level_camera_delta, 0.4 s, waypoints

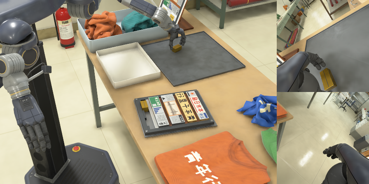R -340 796 858, 0 100 0, 52 0 -86, 96, tips 15 -12 123, 21 106 124, 4 106 125, -13 107 122, -28 104 102. L 173 1023 1793, 0 100 0, -77 -1 -63, 62, tips 15 -8 124, 24 -85 126, 6 -85 125, -10 -40 66, -21 -39 60. Base. Camera 1063, -2 60 80, 100 4 0

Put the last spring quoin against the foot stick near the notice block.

R500500500500500500500r500500500 L500509499500500500501t500500500i500500500m500500500r500500500l500500500 B500500500
